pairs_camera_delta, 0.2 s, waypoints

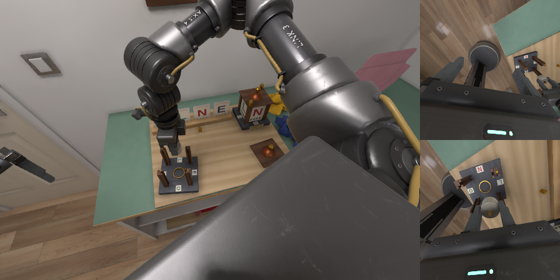R -116 21 554, 0 59 80, -2 -80 59, 37. L -340 113 286, 0 60 80, 45 -72 54, 110. Base. Head -36 53. Camera 659, 0 -60 -80

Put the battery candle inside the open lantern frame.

R: position x=-11 y=+21 z=+1 rotation rx=-0.4 ry=-1.2 rz=-1.6 grip=-5 | L: position x=+1 y=-1 z=+1 | base forward=+0 left=+0 turn_left=+0.0
